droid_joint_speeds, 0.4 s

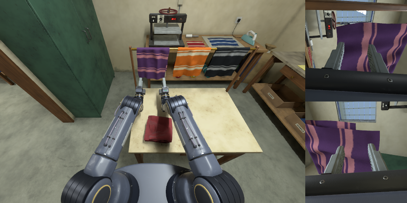R joints -15 92 -27 58 12 -78 -91, 776 -89 995, 91 7 41, 41 0 -91, 42. L joints -17 93 -32 58 16 -78 -88, 776 95 996, 91 -8 41, -41 0 91, 43. Torso joints 589. Base. Head 0 50. Camera 52 0 1599, 64 0 -77, 0 -100 0

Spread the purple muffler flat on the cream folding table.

[0.14, 0.26, -0.01, -0.53, 0.00, 0.19, -0.05, 0.64, 0.15, 0.20, -0.01, -0.47, 0.00, 0.17, -0.06, 0.64, 0.000, 0.000, 0.000, 0.000, 0.00, 0.00]
